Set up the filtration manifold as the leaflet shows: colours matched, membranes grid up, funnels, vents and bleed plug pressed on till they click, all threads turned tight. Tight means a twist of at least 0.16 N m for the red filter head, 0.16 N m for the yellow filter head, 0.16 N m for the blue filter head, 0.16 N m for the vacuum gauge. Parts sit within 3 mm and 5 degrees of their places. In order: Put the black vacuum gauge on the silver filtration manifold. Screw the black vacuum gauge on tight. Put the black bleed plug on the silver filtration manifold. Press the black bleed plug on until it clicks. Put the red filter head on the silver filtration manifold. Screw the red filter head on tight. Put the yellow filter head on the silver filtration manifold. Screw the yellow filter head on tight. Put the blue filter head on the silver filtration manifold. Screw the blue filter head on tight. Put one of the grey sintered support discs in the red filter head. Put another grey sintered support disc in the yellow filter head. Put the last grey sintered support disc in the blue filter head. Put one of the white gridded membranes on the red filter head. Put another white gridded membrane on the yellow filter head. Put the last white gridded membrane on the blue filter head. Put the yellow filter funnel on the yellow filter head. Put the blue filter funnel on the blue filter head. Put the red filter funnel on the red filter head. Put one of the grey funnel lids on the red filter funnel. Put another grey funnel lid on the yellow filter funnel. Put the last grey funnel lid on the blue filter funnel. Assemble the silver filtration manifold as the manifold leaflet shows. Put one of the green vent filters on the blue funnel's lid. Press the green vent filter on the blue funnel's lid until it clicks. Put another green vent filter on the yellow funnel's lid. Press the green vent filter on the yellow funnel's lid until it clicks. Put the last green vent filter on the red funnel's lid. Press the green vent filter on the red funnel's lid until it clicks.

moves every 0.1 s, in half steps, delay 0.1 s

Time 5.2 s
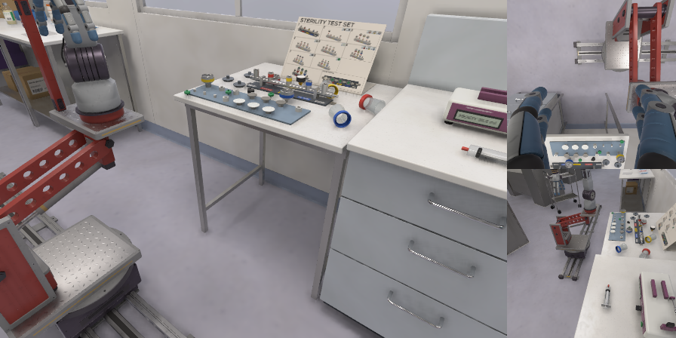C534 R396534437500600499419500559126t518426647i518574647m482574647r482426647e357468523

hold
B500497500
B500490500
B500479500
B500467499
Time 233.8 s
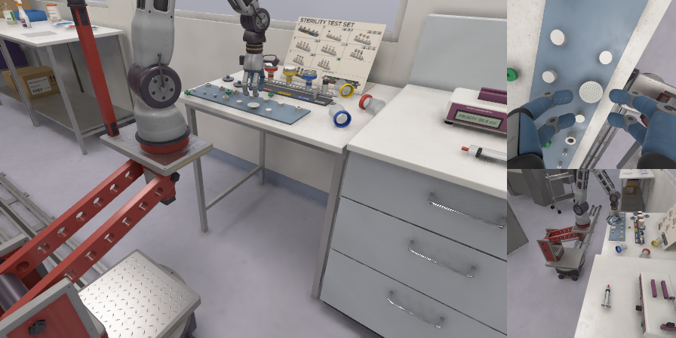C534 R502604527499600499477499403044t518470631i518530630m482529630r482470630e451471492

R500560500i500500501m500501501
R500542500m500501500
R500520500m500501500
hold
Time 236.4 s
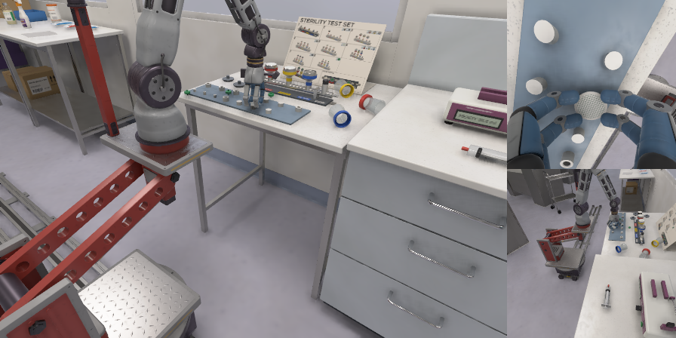C534 R504610528500600499477499403026t519477630i518520629m482520630r482479630e456473495

R561440539i500498500
R578438549
R587438555
R593442555
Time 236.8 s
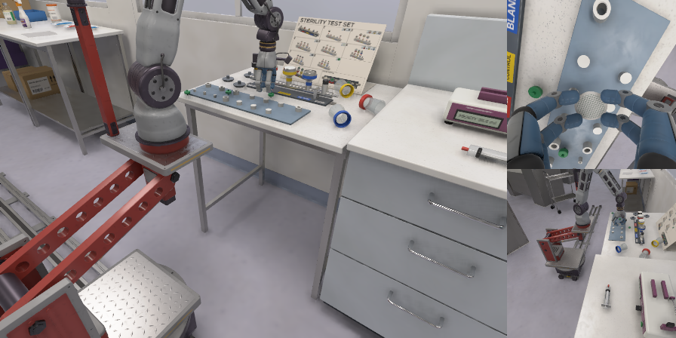C534 R521596539500600499477499403026t519478630i518520630m482520630r482479630e459474497

R591448555
R591456555
R589462557
R587468555
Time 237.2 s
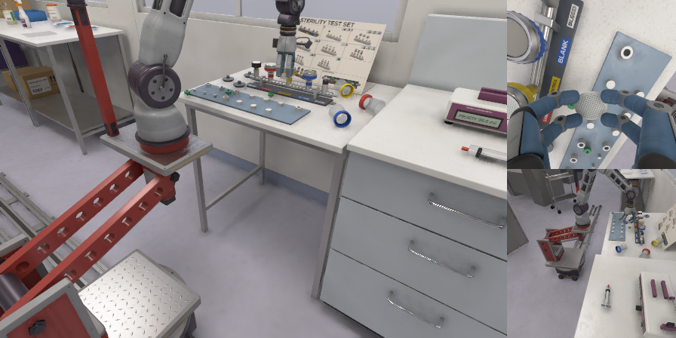C534 R537588549499600499477499403026t519478630i518520630m482520630r482479630e469479503

R586474552
R584482550
R578492549
R563510539
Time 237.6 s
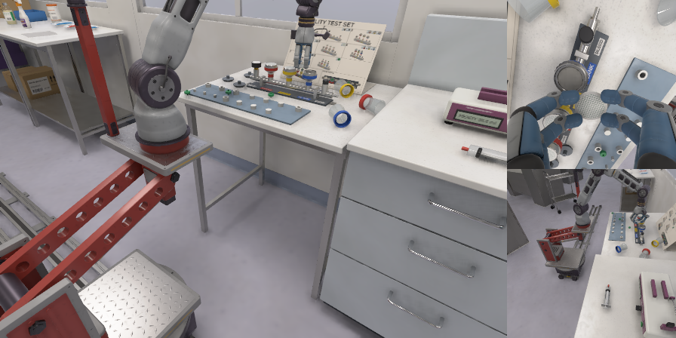C534 R555584560499600499476499403026t519478630i518520630m482520630r482479630e480488511

R545524528
R524522513
R507510505502498498500
R500500500
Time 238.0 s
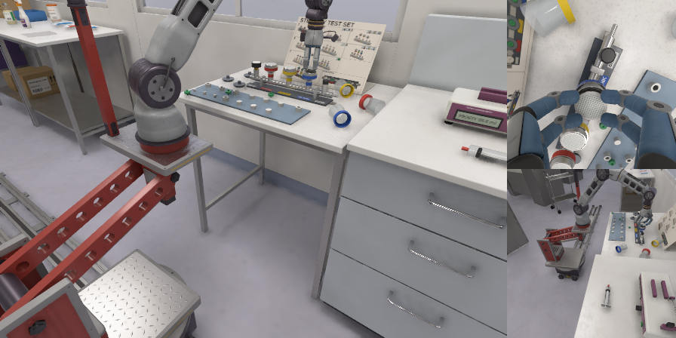C534 R560588563500600499477499403026t519478630i518520630m482520630r482479630e486493514

hold
hold
R500506502
R499512504
R497516504
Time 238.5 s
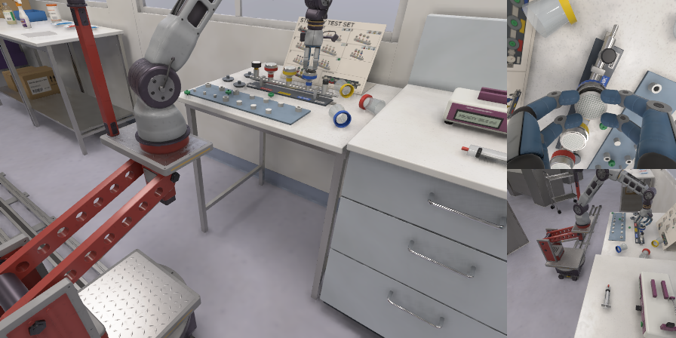C534 R560588563500600500477500403026t519478630i518520630m482520630r482479630e486493514

R498512500
hold
hold
R500500500
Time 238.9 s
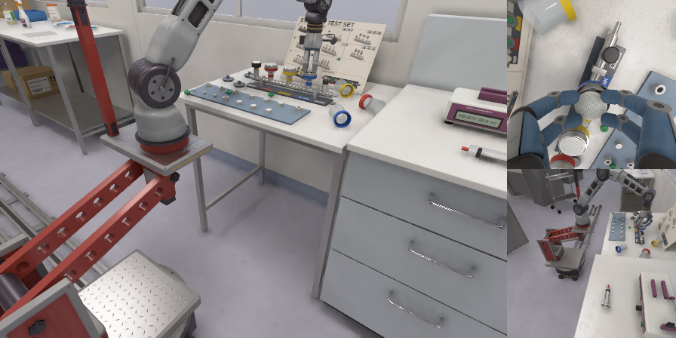C534 R559590563500600500477500403026t519478630i518520630m482520630r482479630e486493515

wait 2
Rt500501500i500499500m500498499r500502499
Rt500499500i500499500m500499500r500501500
Ri500501500m500501500r500499500
hold
Rt500498500i500502500m500502500r500498500
Ri500502500m500502500r500498500
Rt500495500i500506500m500506500r500494500
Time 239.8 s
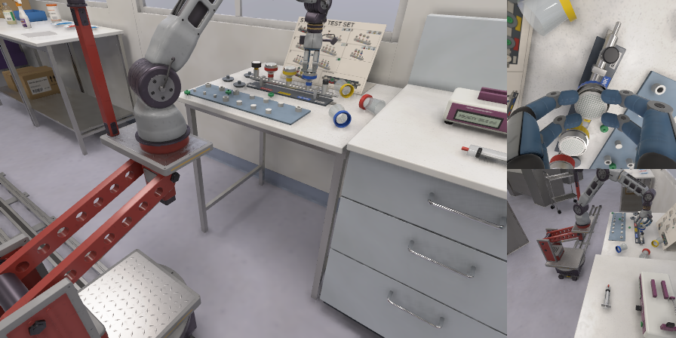C534 R559590563500600500477500403030t519476630i518521630m482522630r482478630e486493515

Rt500494500i500508500m500508500r500493500
hold
Rt500498501i500505501
hold
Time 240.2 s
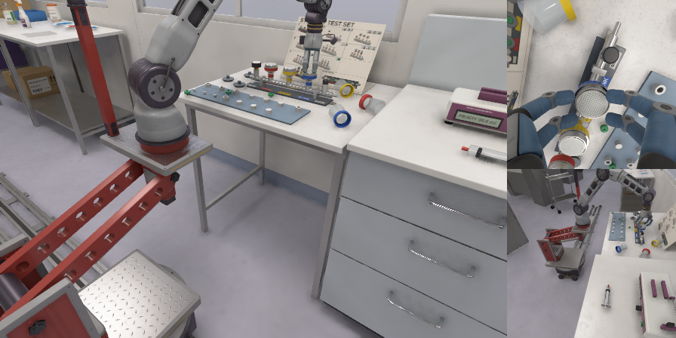C534 R559590563500600500477500403042t519470630i518528630m482529630r482471630e486493515

hold
Rr500499500
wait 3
Rm500501501
Rt500495505i500505505m500506506r500495506
Rt500484513i500519514m500519514r500481514
Rt500469516i500534516m500534516r500466516
